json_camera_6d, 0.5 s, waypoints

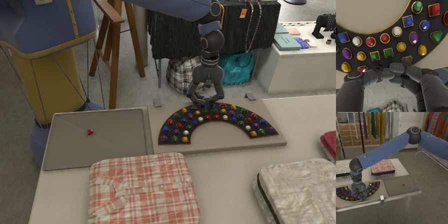R 138 -35 1120, -3 75 66, -99 -12 9, 0, tips 0 -6 154, 15 4 155, -15 4 157. Base. Camera 725, 3 -75 -66
{"arm": {"position": [0.138, -0.035, 1.120], "rotation": [-0.145, 0.646, -0.749, -0.989, -0.117, 0.091], "gripper": 0.000, "thumb": [0.000, -0.006, 0.154], "index": [0.015, 0.004, 0.155], "middle": [-0.015, 0.004, 0.157]}, "base": [0.000, 0.000, 0.000]}

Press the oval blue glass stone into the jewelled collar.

{"arm": {"position": [0.136, -0.053, 1.105], "rotation": [-0.143, 0.653, -0.744, -0.989, -0.122, 0.084], "gripper": 0.000, "thumb": [0.000, -0.001, 0.154], "index": [0.015, 0.001, 0.157], "middle": [-0.015, 0.000, 0.156]}, "base": [0.000, 0.000, 0.000]}
